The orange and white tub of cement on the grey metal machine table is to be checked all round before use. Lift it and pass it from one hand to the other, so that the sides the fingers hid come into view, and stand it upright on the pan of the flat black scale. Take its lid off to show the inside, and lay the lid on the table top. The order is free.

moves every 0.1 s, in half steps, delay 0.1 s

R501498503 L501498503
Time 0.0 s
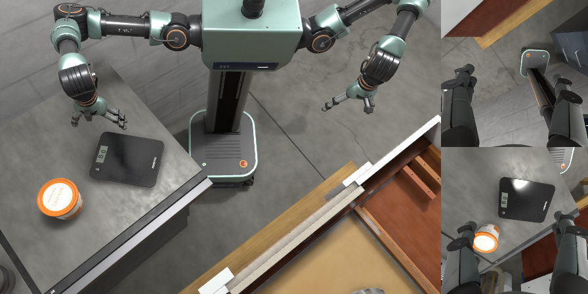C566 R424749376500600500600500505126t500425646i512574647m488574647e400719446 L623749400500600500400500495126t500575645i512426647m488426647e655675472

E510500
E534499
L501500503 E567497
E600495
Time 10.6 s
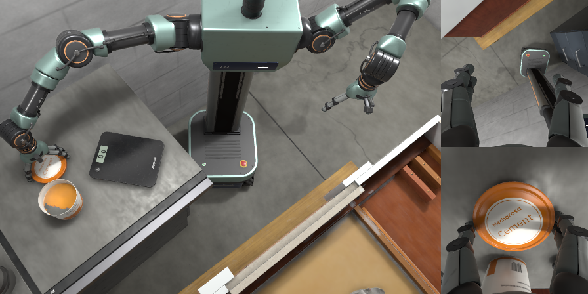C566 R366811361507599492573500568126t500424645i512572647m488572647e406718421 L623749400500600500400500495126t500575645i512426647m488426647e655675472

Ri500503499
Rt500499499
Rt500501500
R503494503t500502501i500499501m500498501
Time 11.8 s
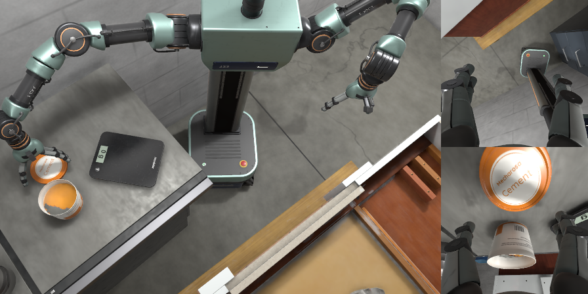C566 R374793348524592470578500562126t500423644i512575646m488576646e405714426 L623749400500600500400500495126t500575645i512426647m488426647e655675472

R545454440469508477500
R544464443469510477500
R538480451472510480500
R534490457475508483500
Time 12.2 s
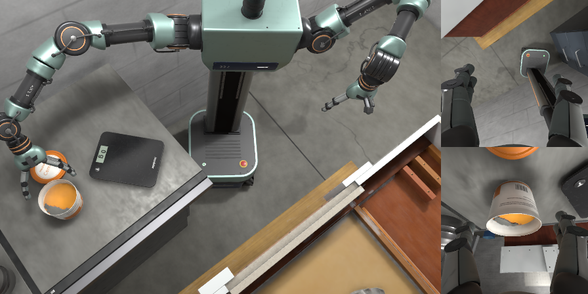C566 R383785335535579449582500557126t500423644i512575646m488576646e405713426 L623749400500600500400500495126t500575645i512426647m488426647e655675472

R522496471482506489500
R513500487490504495500
hold
R503496503499500498500
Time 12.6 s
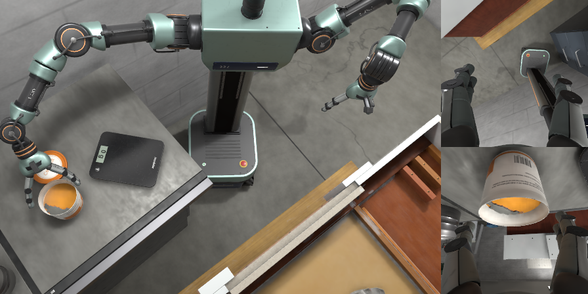C566 R386785330537572442584500554126t500423644i512575646m488576646e405714426 L623749400500600500400500495126t500575645i512426647m488426647e655675472

R501496504
hold
hold
R504506499
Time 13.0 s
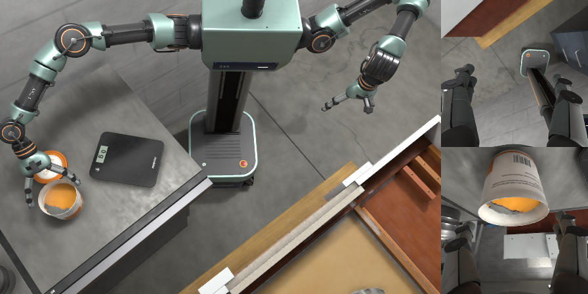C566 R386785330538572442584500554126t500423644i512575646m488576646e405714426 L623749400500600500400500495126t500575645i512426647m488426647e655675472

R505516496t500506501i500494500m500496501
R506530494t500508501m500495501
R508540491t500507501i500495500
R508536493t500505500i500495500m500495500
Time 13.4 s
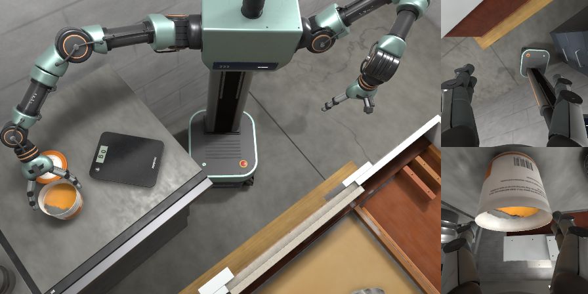C566 R387792328538572442584500554123t500430645i512569646m488571647e407715420 L623749400500600500400500495126t500575645i512426647m488426647e655675472

R507526496498500501500t500504500i500494500m500495500
R504512499i500495500m500495500
Rt500497500i500495500m500500499
Rt500507503i500493502m500493502
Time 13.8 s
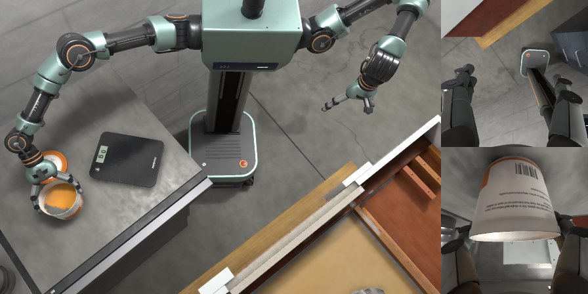C566 R388795327538572441584500555117t500432645i512565646m488567646e408717418 L623749400500600500400500495126t500575645i512426647m488426647e655675472

Rt500519504i500486503m500486503
Rt500530504i500480503m500480504
Rt500526503i500479503m500481503
Rt500525502i500476502m500479503
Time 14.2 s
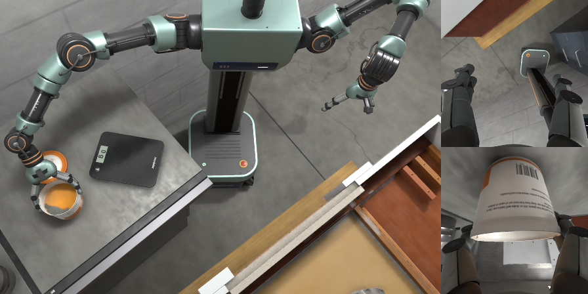C566 R387795327538572442584500554109t500437646i512563647m488564647e409717417 L623749400500600500400500495126t500575645i512426647m488426647e655675472

Rm500479503
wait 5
R503484501 L499496503498502505500
R510470503500496500500 L496490501493504511500
R540456505498488501500 L493482498487510517500
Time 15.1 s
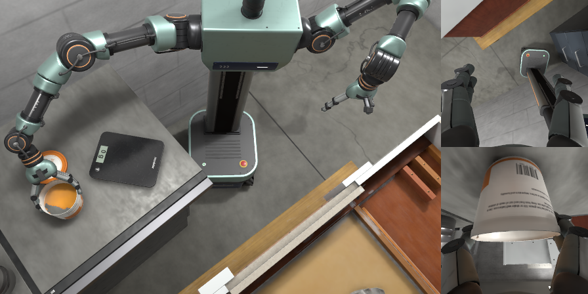C566 R388795327538572442584499555109t500437646i512563647m488563647e408716419 L622749400498600499400498496126t500575645i512426647m488426647e659680473

R573450511498478501500 L492476494482514523500
R598448515498474501500 L490472491479516526500
R603460516501476502500 L491472486479516524500
R589472514500480500500 L490474482480514522500
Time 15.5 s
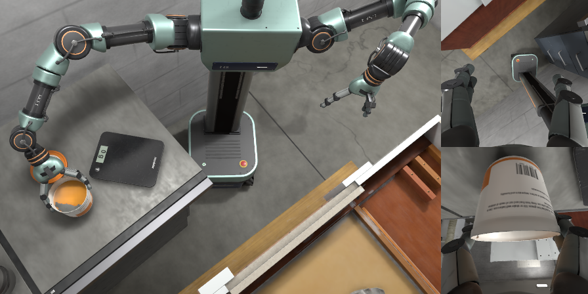C566 R403786329547572448574500567109t500437646i512563647m488563647e406711427 L619743397481597487402481507126t500575645i512426647m488426647e673704471

R567482511500484500500 L490478482484510516500
R558484510499486498500 L488480485486510513500e516576454
R566482513499484498500 L486474484484512514500e513574451
R587480519500480500500 L483466474479514518500e507572445
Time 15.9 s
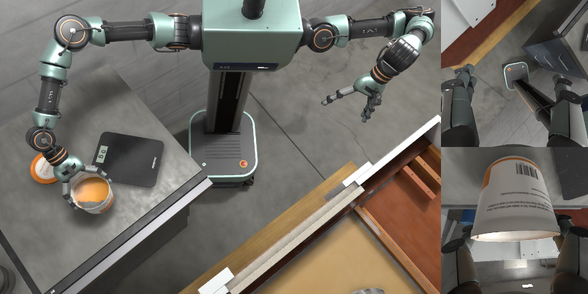C566 R419784331553572454566500575109t500437646i512563647m488563647e405710430 L615738392467592477406471519126t500575645i512426647m488426647e678723461

R601480523500476500500 L483460470475516519500
R604482526500476500500 L483458468476518521500e496558440
R598486526499476498500 L480456467476518521500e487576412
R596490528499476498500 L472452461476518521500e471586383
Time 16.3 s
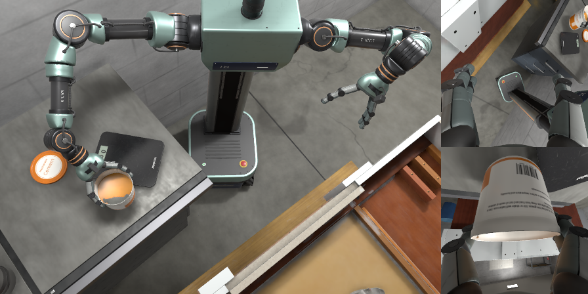C566 R440781335559572464552500585109t500437646i512563647m488563647e407704428 L611729385451581468414463535126t500575645i512426647m488426647e677736448

R600494533500476500500 L462446458476518521500e457572375
R600496538500476500500 L456440458476520521500
R598498545499476498500 L453436461477522520500
R598504553499476498500 L447432463478524522500
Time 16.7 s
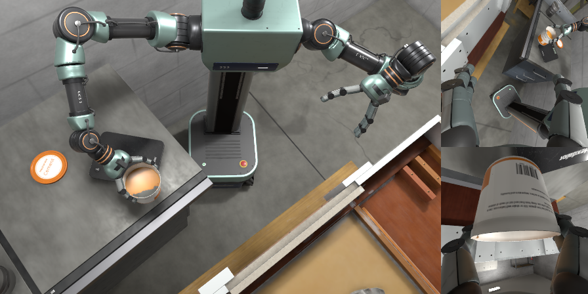C566 R461781342565572475536500593109t500437646i512563647m488563647e413697424 L602717375435566463427458554126t500575645i512426647m488426647e666749421

R595508556500478500500 L442430465480526522500
R590516560500478500500 L436428467479528520500
R585522562499480498500 L430426469481528519500
R574528561499484498500 L428426474483528518500
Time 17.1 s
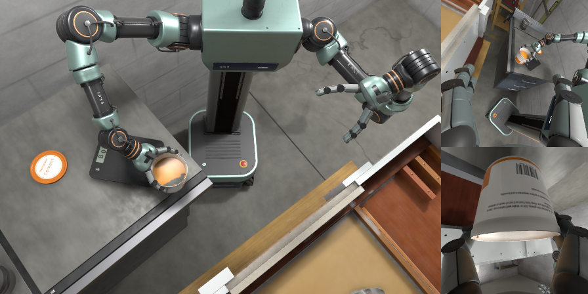C566 R482785353568572486520500598109t500437646i512563647m488563647e421689417 L589702367419550469446458573126t500575645i512426647m488426647e646749398

R559532556500488500500 L423428480484530516500
R536534538500492500500 L421428485486530513500
R515532518 L420430487486530513500
R503522508 L416432489486530513500
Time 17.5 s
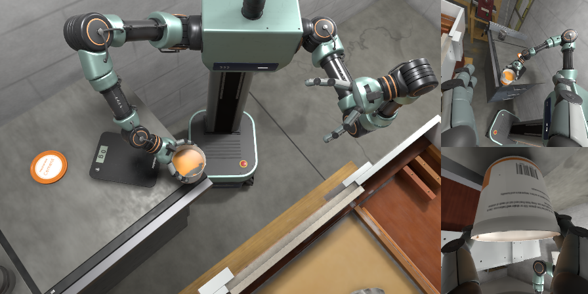C566 R493793363569572492512500599109t500437646i512563647m488563647e428688409 L572686362409538484469462587126t500575645i512426647m488426647e624741385

R499512503t500516502i500483502m500486502 L413434492487528513500
Rt500505501i500495501m500496501 L413434498487528511500
Rt500499500i500501500m500501500 L413436500487526511500
Rt500498500i500502500m500502500 L413438500487526511500
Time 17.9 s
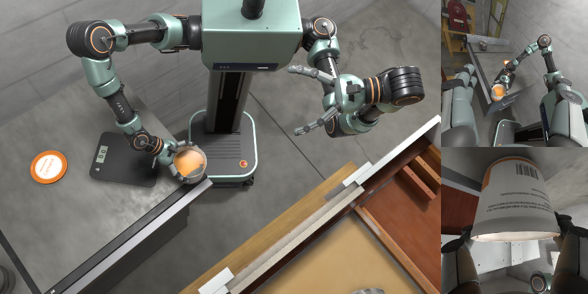C566 R493795363569572492512500599112t500435646i512564646m488565646e428689407 L552672361404529502493469595126t500575645i512426647m488426647e605730380

Rt500498501i500503501m500502501 L411438499487526511500
Rt500497501i500504500m500503501 L408440502485524512500
Rt500490499i500512498m500511498 L408442504485520512500
R501494504t500489497i500511497m500513496 L410442503484518514500
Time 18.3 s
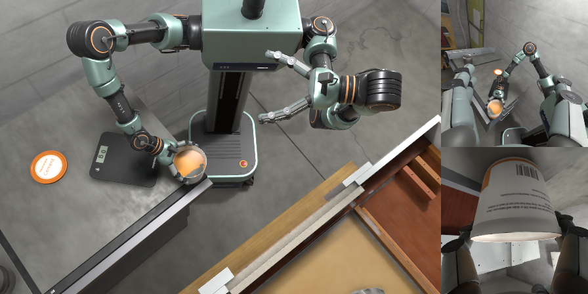C566 R493796363569572492512500599123t500430646i512569647m488571646e428689407 L532659360404523518513479597126t500575645i512426647m488426647e590717381

R499484504t500490496m500511496 L411444501482516515500
R497466503t500494497m500503499 L415446499482512515500
R495452504t500498499m500498500 L426454500482506515500
R496444506m500497501 L449466500487502511500
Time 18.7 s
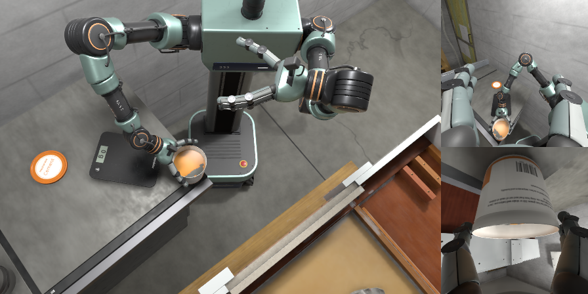C566 R492791363569572491512500599126t500419642i512579644m488582643e425687413 L513648360405517527526493596126t500575645i512426647m488426647e580704386

R496450506 L475480500492500507500
R497468503 L496490499
R501482502
hold
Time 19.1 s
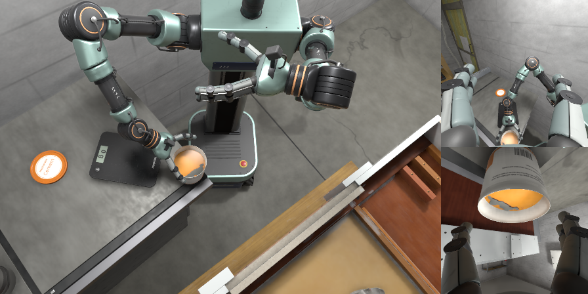C566 R491783363569572491512500599126t500419642i512579644m488580644e422686419 L507644359405514527527500596126t500575645i512426647m488426647e579700388

L503500503
hold
hold
hold
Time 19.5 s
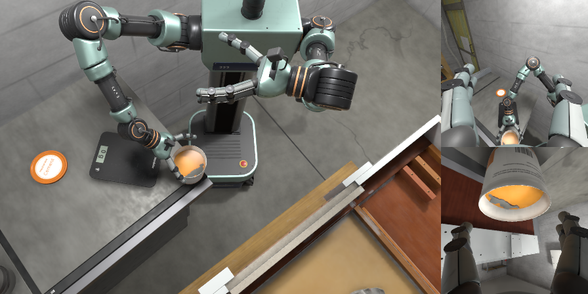C566 R491783363569572492512500599126t500419642i512579644m488580644e422686419 L507644359405514526526500596126t500575645i512426647m488426647e579701388

hold
L506498504
L508496506
hold
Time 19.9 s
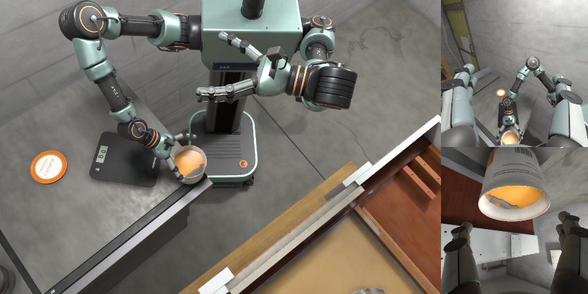C566 R491783363569572492512500599126t500419642i512579644m488580644e422686419 L507644359404514526526500596126t500575645i512426647m488426647e579701388

hold
hold
R502490512498500494500
R505484520498502488500 L504498505
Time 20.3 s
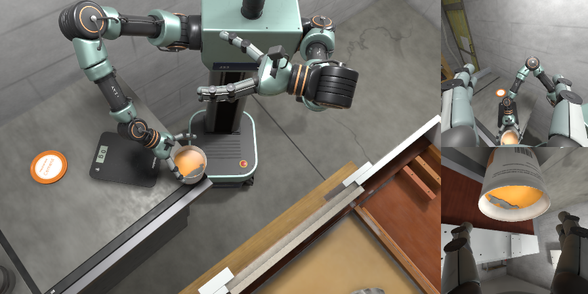C566 R492782364570571491512500599126t500419642i512579644m488580644e420687420 L508644359405514526526500596126t500575645i512426647m488426647e579701388

R510476530497502480500
R517468538497500473500
R525470542497498472500
R528476537495496472500
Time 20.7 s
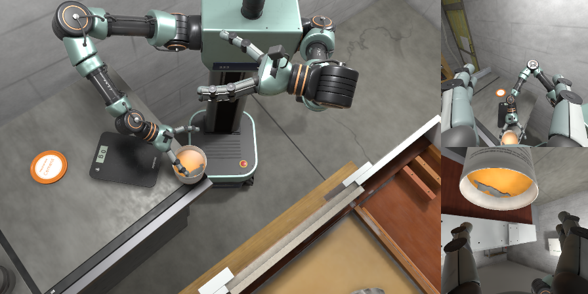C566 R495776370582557490513500599126t500419642i512579644m488580644e406705432 L507644360405514526526500596126t500575645i512426647m488426647e579701388

R529482535493496475500e455638554
R538488536493496473500e469656553
R544494536490496470500e486628541
R541500534491498474500e502622535
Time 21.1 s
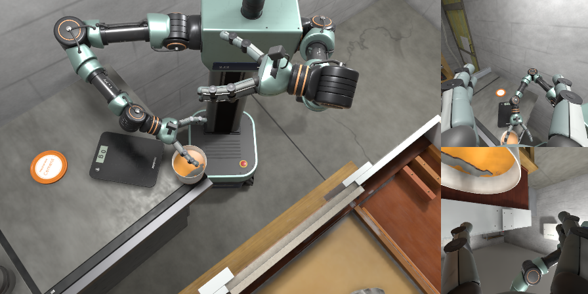C566 R503774377592538489510504599126t500419642i512579644m488580644e399733442 L508644360405514526526500596126t500575645i512426647m488426647e579701388

R538506531492498477500e517644545
R539510527490500478500e536656549
R541518526490504478500
R544524525493508479500
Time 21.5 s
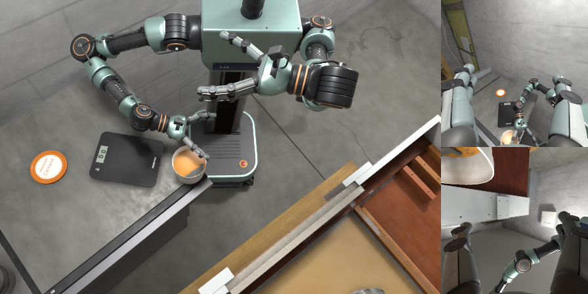C566 R512776382597520487512509599126t500419642i512579644m488580644e406765453 L508644360405514526527500596126t500575645i512426647m488426647e579701388

R544532525495512480500
R544540525495516480500
R543548526497522484500
R538554525500526487500
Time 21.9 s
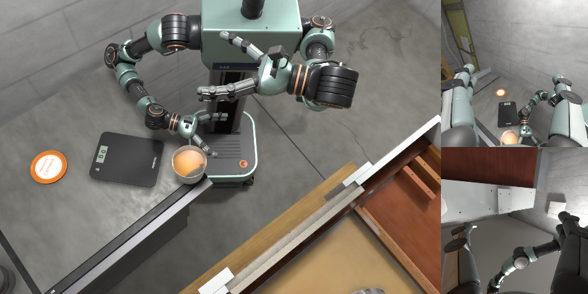C566 R521785387596506474525509596126t500419642i512579644m488580644e429791473 L508644360405514526527500596126t500575645i512426647m488426647e579701388

R535560528502528489500
R534562531505530490500
R533564535508534493500
R531558536507532496500
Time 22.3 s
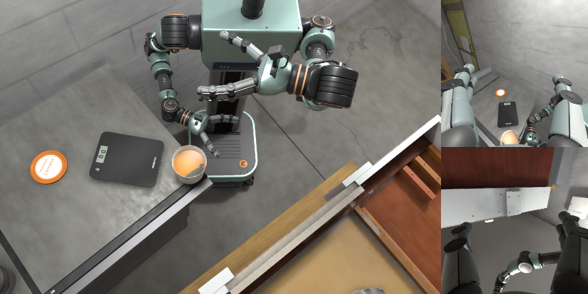C566 R528798393588500453547504588126t500419642i512579644m488580644e464796499 L508644360405514526527500596126t500575645i512426647m488426647e579700388

R527548529506528498500 L503498503
R519530519504520499500
R510512509502510499500
R501504504
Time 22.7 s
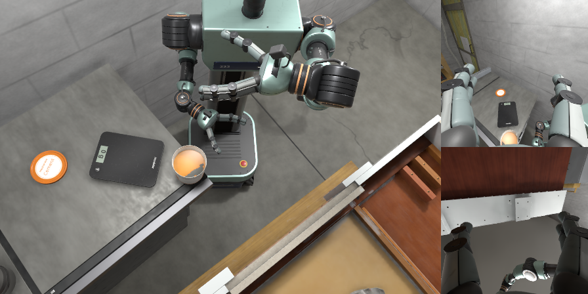C566 R532805397580500440560500580126t500419642i512579644m488580644e488788510 L508644360404514526526500596126t500575645i512426647m488426647e579700388

hold
R499498503
hold
hold
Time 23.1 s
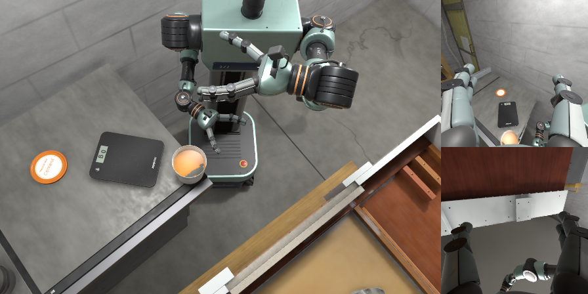C566 R531806397580500440560500580126t500419642i512579644m488580644e488788510 L508644360405514526526500596126t500575645i512426647m488426647e579700388

R501504502 L503504503
R501512502e497514499 L501512504e500512500
R501518502e499524498 L499518503e501518502
R501522502e500530500 L499524503e501522502
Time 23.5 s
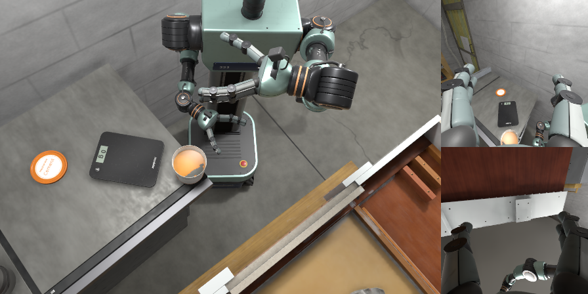C566 R531808397580500440560500580126t500419642i512579644m488580644e487791509 L508647360405514526526500596126t500575645i512426647m488426647e579703388

R501528502e500532500 L501528504e500528500
R501536502e499538498 L502534506e500536500
R501540502e497542499 L501540504e499544498
R501546502e497544497 L501548502e499552496
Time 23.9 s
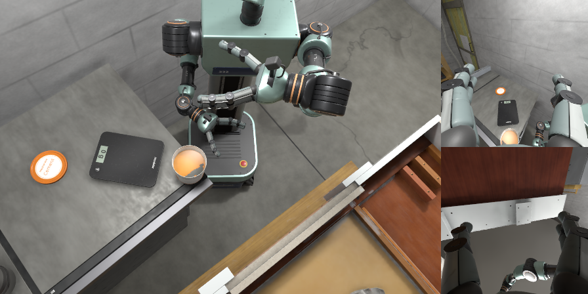C566 R531816397580500440560500580126t500419642i512579644m488580644e487798509 L508654360404514526526500596126t500575645i512426647m488426647e579711388

R501550502e497546497 L501552502e498556494
R501546502e497544499 L501546504e499550498
R501540502e499544498 L501540504e500540500
R501542502e499544498 L502540506e500540500
